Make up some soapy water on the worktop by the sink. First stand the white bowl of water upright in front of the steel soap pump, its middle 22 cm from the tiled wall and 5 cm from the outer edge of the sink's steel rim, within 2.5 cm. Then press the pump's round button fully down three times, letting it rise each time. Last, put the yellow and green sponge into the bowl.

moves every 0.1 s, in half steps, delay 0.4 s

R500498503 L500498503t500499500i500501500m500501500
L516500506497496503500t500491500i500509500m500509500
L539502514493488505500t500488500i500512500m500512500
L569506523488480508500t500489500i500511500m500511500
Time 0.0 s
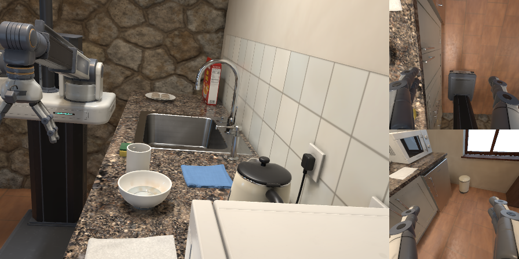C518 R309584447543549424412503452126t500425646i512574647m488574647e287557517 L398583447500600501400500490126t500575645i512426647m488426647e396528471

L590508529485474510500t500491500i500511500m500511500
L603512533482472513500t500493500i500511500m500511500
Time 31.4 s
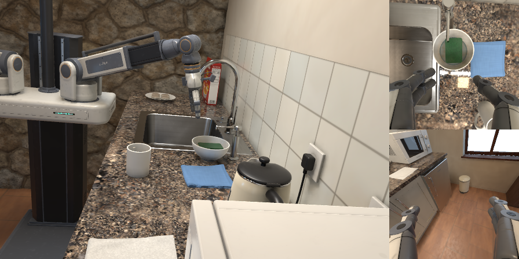C518 R309584447543549424412503452126t500425646i512574647m488574647e287556517 L511581544521598502509500400070t500544646i512457647m488457647e477529554

hold
hold
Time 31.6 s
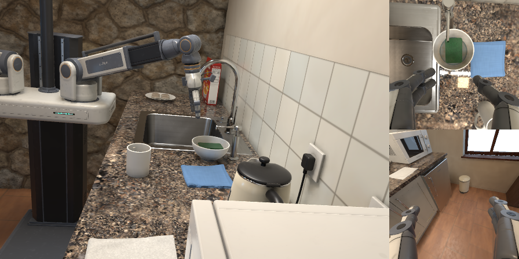C518 R309584447543549424412503452126t500425646i512574647m488574647e287556517 L511581544521598502509500400070t500544646i512457647m488457647e477529554

hold
hold
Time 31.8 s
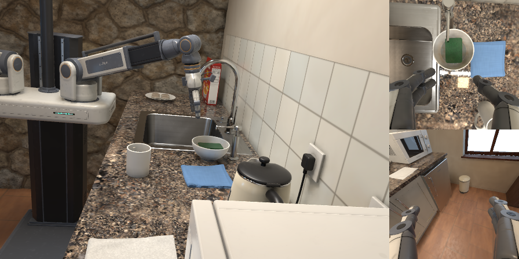C518 R309584447543549424412503452126t500425646i512574647m488574647e287556517 L511581544521598502509500400070t500544646i512457647m488457647e477529554

hold
hold
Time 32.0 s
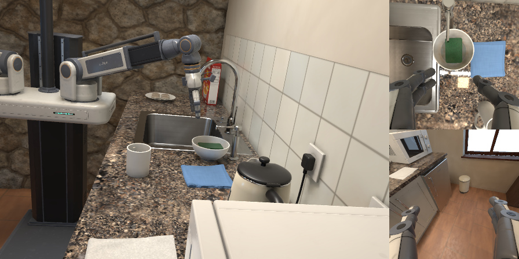C518 R309584447543549424412503452126t500425646i512574647m488574647e287556517 L511581544521598502509500400070t500544646i512457647m488457647e477529554

hold
hold
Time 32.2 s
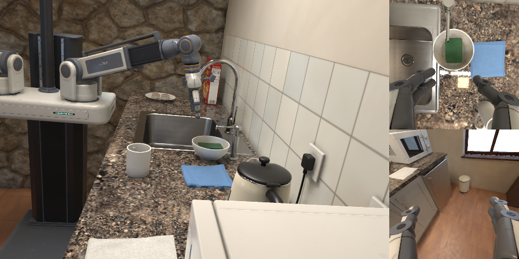C518 R309584447543549424412503452126t500425646i512574647m488574647e287556517 L511581544521598502509500400070t500544646i512457647m488457647e477529554

hold
hold
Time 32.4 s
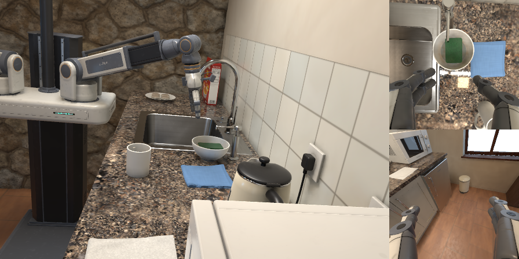C518 R309584447543549424412503452126t500425646i512574647m488574647e287556517 L511581544521598502509500400070t500544646i512457647m488457647e477529554

done
